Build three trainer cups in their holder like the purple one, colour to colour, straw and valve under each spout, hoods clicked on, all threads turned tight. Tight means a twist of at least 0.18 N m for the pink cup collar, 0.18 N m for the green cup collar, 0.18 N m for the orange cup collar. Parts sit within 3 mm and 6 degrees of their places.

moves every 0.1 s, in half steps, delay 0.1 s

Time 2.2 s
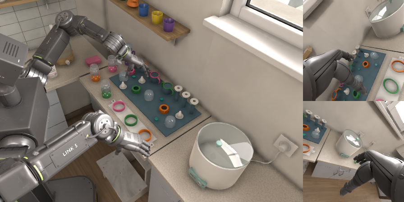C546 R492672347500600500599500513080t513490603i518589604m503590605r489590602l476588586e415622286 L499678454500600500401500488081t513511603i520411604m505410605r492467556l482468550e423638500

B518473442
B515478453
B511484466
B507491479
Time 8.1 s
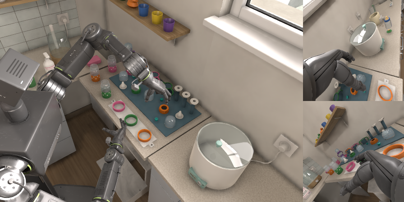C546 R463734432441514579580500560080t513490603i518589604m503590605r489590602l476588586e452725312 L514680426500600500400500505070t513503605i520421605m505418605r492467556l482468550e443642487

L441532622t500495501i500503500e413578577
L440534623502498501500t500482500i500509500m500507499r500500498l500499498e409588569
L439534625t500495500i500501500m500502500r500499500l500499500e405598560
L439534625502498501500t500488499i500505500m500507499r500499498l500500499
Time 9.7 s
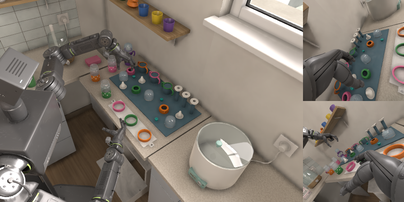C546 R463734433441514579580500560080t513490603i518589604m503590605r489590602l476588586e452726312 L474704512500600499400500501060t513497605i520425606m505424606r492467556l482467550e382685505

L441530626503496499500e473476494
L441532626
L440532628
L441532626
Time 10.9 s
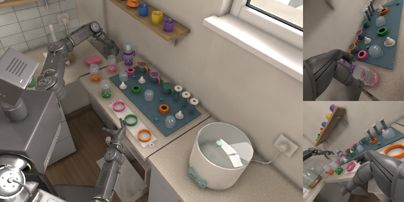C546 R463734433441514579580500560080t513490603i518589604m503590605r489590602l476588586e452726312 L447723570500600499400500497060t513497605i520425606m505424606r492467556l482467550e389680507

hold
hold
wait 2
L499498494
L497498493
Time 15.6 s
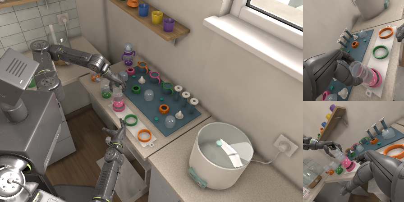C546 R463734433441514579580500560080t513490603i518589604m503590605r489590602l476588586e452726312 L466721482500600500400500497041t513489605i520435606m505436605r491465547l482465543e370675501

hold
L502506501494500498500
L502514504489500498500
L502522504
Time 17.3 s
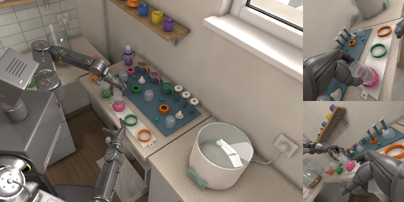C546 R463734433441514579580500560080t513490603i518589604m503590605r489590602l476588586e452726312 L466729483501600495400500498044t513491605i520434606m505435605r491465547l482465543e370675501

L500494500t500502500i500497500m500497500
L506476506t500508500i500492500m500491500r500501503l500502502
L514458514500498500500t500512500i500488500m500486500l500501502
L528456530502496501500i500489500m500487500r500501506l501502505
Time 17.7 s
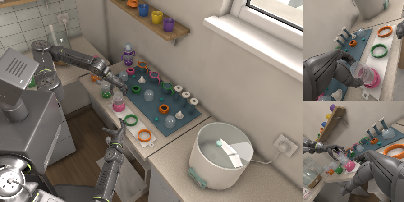C546 R463734433441514579580500560080t513490603i518589604m503590605r489590602l476588586e452726312 L467727483501600495400500498055t513495605i520427606m505429605r491466548l482466544e370675502

L541466546503494499500e536506511
L560486566503494499500l500500503
L572502579503494499500r500500502l500500502
L582512590503492499500r500500502
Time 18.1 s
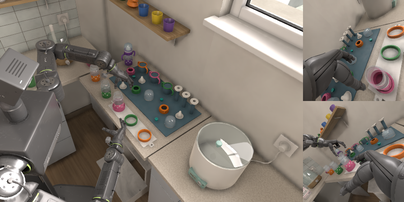C546 R463734433441514579580500560080t513490603i518589604m503590605r489590602l476588586e452726312 L475722492500600496400500495073t513504605i520419606m505418605r491466553l482467548e376676504

L584516594503492499500
L586518595503492499500l500500501
L586518595504492498500
L586518595506490499500
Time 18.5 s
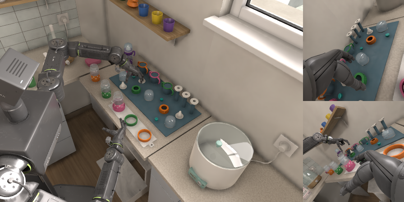C546 R463734433441514579580500560080t513490603i518589604m503590605r489590602l476588586e452726312 L489725509500600496400499491073t513504605i520419606m505418605r491466555l482467550e390675507

L585516597506490499500
L586516598506490499500
L585516597506492499500
L583518593506492499500
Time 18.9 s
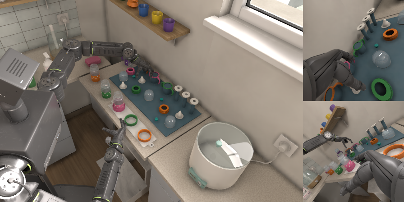C546 R463734433441514579580500560080t513490603i518589604m503590605r489590602l476588586e452726312 L504728526499600497401499486073t513504605i520419606m505418605r491466555l482467550e407676508

L577520587506492499500e624506469
L564526571506492499500
L549528554
L525524531506496499500
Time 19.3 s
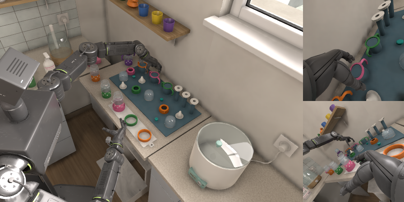C546 R463734433441514579580500560080t513490603i518589604m503590605r489590602l476588586e452726312 L517733540499600498402499482073t513504605i520419606m505418605r491466555l482467550e427677504

L510512514504496498500
hold
hold
L497498498
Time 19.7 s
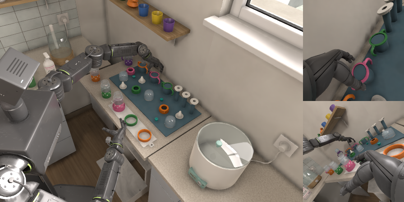C546 R463734433441514579580500560080t513490603i518589604m503590605r489590602l476588586e452726312 L520735543500600499402500480073t513504605i520419606m505418605r491466555l482467550e435679500

L498502496
L499520497
L499536497
L497532498
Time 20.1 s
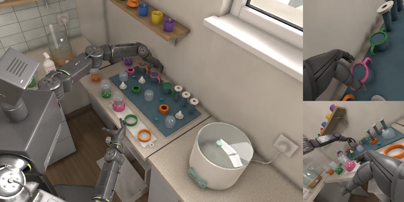C546 R463734433441514579580500560080t513490603i518589604m503590605r489590602l476588586e452726312 L520738543500600500402500480073t513504605i520419606m505418605r491466555l482467550e436681500

L497518498
hold
hold
hold
hold
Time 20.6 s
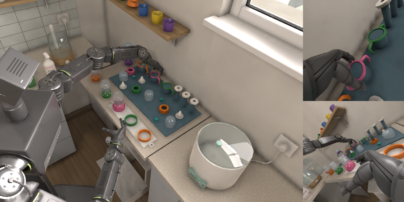C546 R463734433441514579580500560080t513490603i518589604m503590605r489590602l476588586e452726312 L520741543500600500402500480073t513504605i520419606m505418605r491466555l482467550e436682499

hold
hold
L496494495
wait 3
L497498498
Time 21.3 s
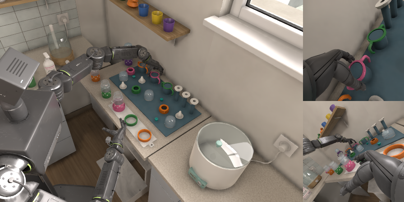C546 R463734433441514579580500560080t513490603i518589604m503590605r489590602l476588586e452726312 L520740543500600500402500480073t513504605i520419606m505418605r491466555l482467550e436681500

hold
Lt500495500i500504500m500505500
L498496496500502500500t500489500i500510500m500511500
Lt499489500i500510500m500512500
Lt499489500i500510500m500512500
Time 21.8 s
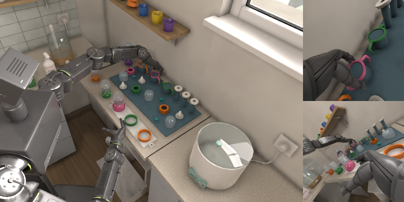C546 R463734433441514579580500560080t513490603i518589604m503590605r489590602l476588586e452726312 L520740543500600500402500480064t513499605i520423606m505423605r491466555l482467550e436682500

Lt499500500i500498500m500500499
Lt501492500i499500500m500502499r500500499l501500499
L495484497t501484500i499504500m500505499r500500497l501500498
L495460497t502481499i499508500m500509499
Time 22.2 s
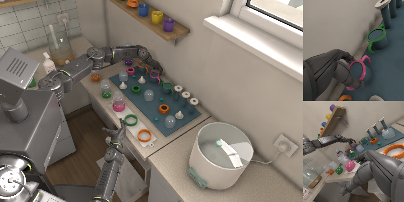C546 R463734433441514579580500560080t513490603i518589604m503590605r489590602l476588586e452726312 L520740543500600500402500481058t512496605i520426606m505427605r491466555l482467550e436682499

L489438491t501483499l501500498
L482426481i499509500m500511499r500500498l500500498
L467434464t500483498r500500498
L449450443r500500498l500500498
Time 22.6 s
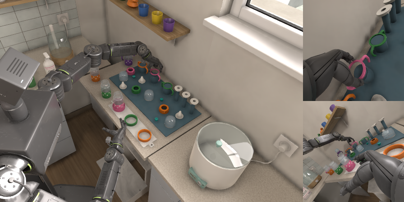C546 R463734433441514579580500560080t513490603i518589604m503590605r489590602l476588586e452726312 L519732542500600500402500480055t513494605i520426606m505427605r492466552l483467547e432678502

L431466423500502500500r500500498
L418476410
L411480403m500509498r500499498l500499498
L409482399
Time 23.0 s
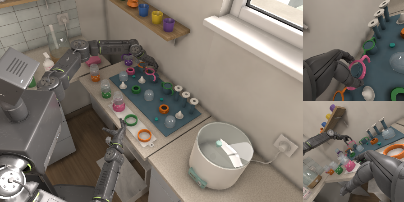C546 R463734433441514579580500560080t513490603i518589604m503590605r489590602l476588586e452726312 L507725529500600501402501481055t513494605i520427606m505427605r492466550l482467545e409676508

L410482397e402506503
L410482397e407512496
L410484397r500499499l500499499
L408484396
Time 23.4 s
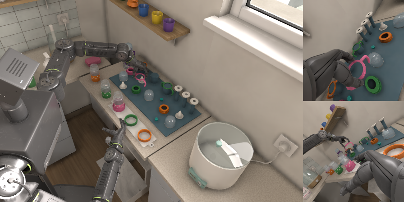C546 R463734433441514579580500560080t513490603i518589604m503590605r489590602l476588586e452726312 L492722512501600501402501481055t513494605i520427606m505427605r492466548l482466544e392677507

L408484396
L407482398e426508482
L412486404
L421490412
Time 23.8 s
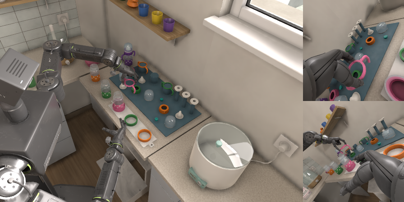C546 R463734433441514579580500560080t513490603i518589604m503590605r489590602l476588586e452726312 L477719495501600501402501481055t513494605i520427606m505427605r492465548l482465543e379678505

L436508427
L451526444
L468532462
hold
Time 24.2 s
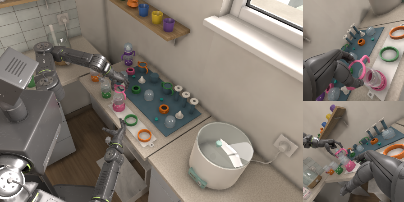C546 R463734433441514579580500560080t513490603i518589604m503590605r489590602l476588586e452726312 L468720484501600501402501481055t513494605i520427606m505427605r492465548l482465543e373678502

L491508492
hold
hold
hold
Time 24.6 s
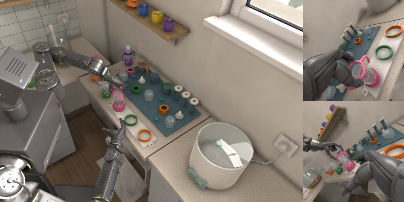C546 R463734433441514579580500560080t513490603i518589604m503590605r489590602l476588586e452726312 L466723482500600500402500481055t513494605i520427606m505427605r492465548l482465543e371678502

hold
hold
L500500500
hold
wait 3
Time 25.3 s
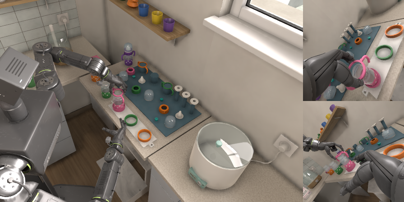C546 R463734433441514579580500560080t513490603i518589604m503590605r489590602l476588586e452726312 L466724482500600500402500481055t513494605i520427606m505427605r492465548l482465543e372678502

L496504499498502499500
L496512499495504497500
L494522501
L496528499497504498500e495508497
L497532498
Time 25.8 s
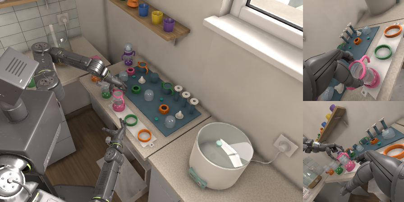C546 R463734433441514579580500560080t513490603i518589604m503590605r489590602l476588586e452726312 L466727482501600498401501483055t513494605i520427606m505427605r492465548l482465543e370678501

L498532496
L498522496
hold
hold
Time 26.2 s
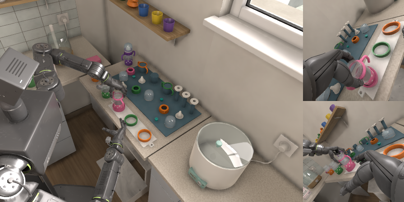C546 R463734433441514579580500560080t513490603i518589604m503590605r489590602l476588586e452726312 L466731482501600497401501484055t513494605i520427606m505427605r492465548l482465543e370679501

hold
L498500499t500491500i500504500m500505500
L498500499500502500500t500501500i500501500m500501500
Li500499500m500499500
Lt500501500i500498500m500498500
Lt500501500i500497500m500497500
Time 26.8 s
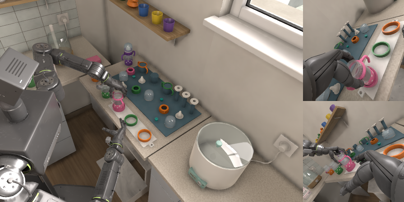C546 R463734433441514579580500560080t513490603i518589604m503590605r489590602l476588586e452726312 L466731482501600497401501485057t513496605i520426606m505427605r492465548l482465543e370679501

L498494499t500502500i500497500m500497500
L501474498500498500500t500506500i500494500m500494500r500501502l500501502
L506452499502496501500t500505500i500496500r500501505l501502503
L522442503502494501500l501502504
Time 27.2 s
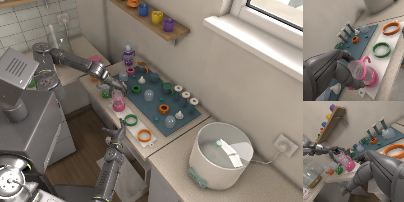C546 R463734433441514579580500560080t513490603i518589604m503590605r489590602l476588586e452726312 L466729482501600497401501484067t513500605i520421606m505422605r492465548l482466544e370679501

L542448506502492501500l500501502
L572464511500488500500r500500502l500500501
L597480516501486498500r500500502l500500501e604498528
L617492519501486498500e623500524
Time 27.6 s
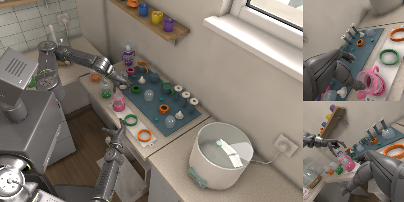C546 R463734433441514579580500560080t513490603i518589604m503590605r489590602l476588586e452726312 L474722484500600498402500479070t513502605i520420606m505419605r492466553l482467547e378677504

L625496521503484499500r500500502l500500501
L629496523503484499500l500500501
L629496523503484499500l500500501
L630498521501484498500l500500501
